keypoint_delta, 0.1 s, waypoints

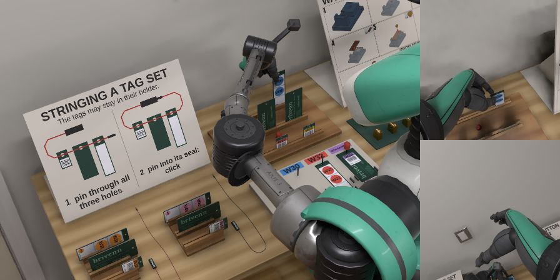R 186 671 1222, -91 34 21, 10 -31 94, 96, tips 15 -12 123, 21 106 124, 4 106 125, -13 107 122, -28 104 102. L 94 1023 1306, 38 91 15, 47 -5 -88, 0, tips 15 -36 125, 16 -58 126, 7 -43 74, -10 -40 66, -21 -39 59. Camera 1995, -5 69 73, 100 7 0

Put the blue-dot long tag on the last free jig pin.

R500500500500500499500499499 L502501501498501498498501498t500494500i501506500m500500500r500500500l500500500
